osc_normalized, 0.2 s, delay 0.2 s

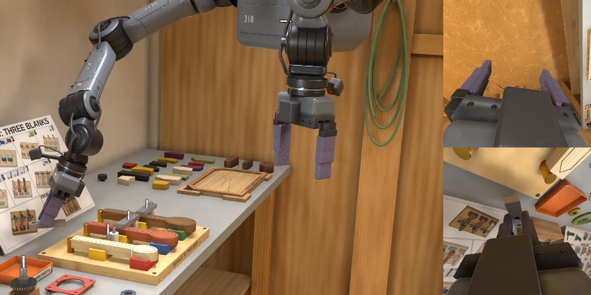R 543 -237 950, 43 -11 -90, 26 96 1, 21. L 317 378 1194, 0 0 -100, 0 -100 0, 94. Base. Camera 1069 1159 1456, -58 -78 -22, -81 59 4

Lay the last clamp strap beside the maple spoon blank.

[-0.037, 0.039, 0.035, 0.006, -0.004, -0.231, 1.00, 0.000, 0.000, 0.000, 0.000, 0.000, 0.000, -1.00, 0.000, 0.000, 0.000]
